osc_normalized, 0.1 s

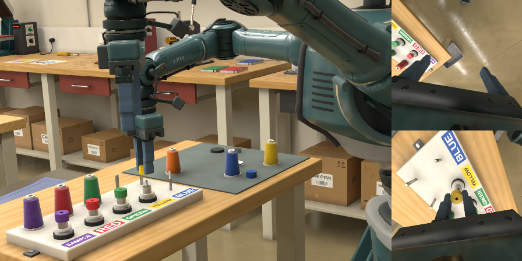R 465 -219 96, 0 -1 -100, -53 85 -1, 25. L 448 130 280, 0 0 -100, 0 100 0, 110. Base. Camera 339 1143 479, 1 -98 -22, -100 0 -5

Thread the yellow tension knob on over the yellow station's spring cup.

[-0.001, 0.004, -0.005, 0.006, 0.010, 0.012, 1.00, 0.000, 0.000, 0.000, 0.000, 0.000, 0.000, -1.00, 0.000, 0.000, 0.000]
